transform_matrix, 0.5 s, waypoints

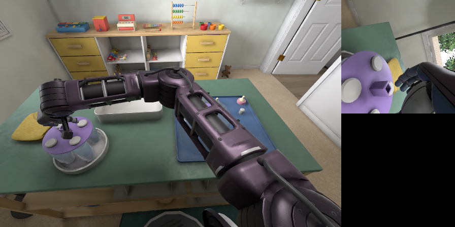R 532 178 188, 47 -11 -88, 28 96 2, 50, tips 13 8 104, 18 71 105, 3 71 105, -11 71 102, -23 73 92. Base. Head -24 47. Camera 124 -31 544, 62 -27 -73, -40 -92 0
matrix: -0.838 0.277 0.471 0.532 0.254 0.961 -0.113 0.178 -0.483 0.025 -0.875 0.188; gripper: 0.050; thumb: 0.013 0.008 0.104; index: 0.018 0.071 0.105; middle: 0.003 0.071 0.105; ring: -0.011 0.071 0.102; little: -0.023 0.073 0.092
base: 0.000 0.000 0.000
head: -0.413 0.822

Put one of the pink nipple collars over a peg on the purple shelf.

matrix: -0.848 0.284 0.448 0.589 0.260 0.959 -0.116 -0.011 -0.462 0.018 -0.887 0.185; thumb: 0.013 0.007 0.104; little: -0.023 0.072 0.092
